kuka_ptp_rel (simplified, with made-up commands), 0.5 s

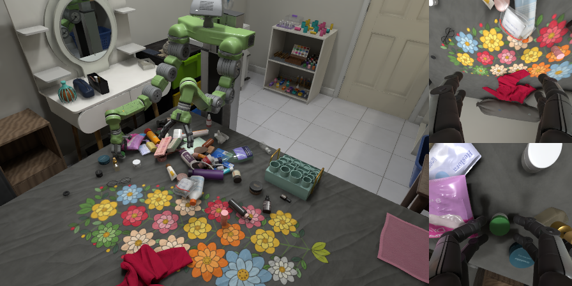R joints -3 51 -5 48 142 115 114, 665 -169 44, 0 0 -100, 86 51 0, 46, tips 18 -31 147, 18 31 147, -18 31 147, -18 -31 147. L joints 10 15 71 51 52 -137 -30, 646 297 352, 49 9 -87, -29 95 -7, 126, tips 18 74 147, 18 -74 147, -18 -74 147, -18 74 147. Torso joints 425. Base. Camera 1381 1053 1163, -64 -46 -62, -61 79 3

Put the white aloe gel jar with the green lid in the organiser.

R: PTP_REL {A1 0.04, A2 0.55, A3 -0.85, A4 -1.50, A5 1.35, A6 -2.60, A7 1.31}
R: GRIP(42.1)
R: SET_thumb({thumb_x 0.0, thumb_y 2.8, thumb_z -0.2})
R: SET_index({index_x 0.0, index_y -3.3, index_z -0.1})
R: SET_middle({middle_x 0.0, middle_y -3.4, middle_z -0.1})
R: SET_ring({ring_x 0.0, ring_y 3.4, ring_z -0.1})
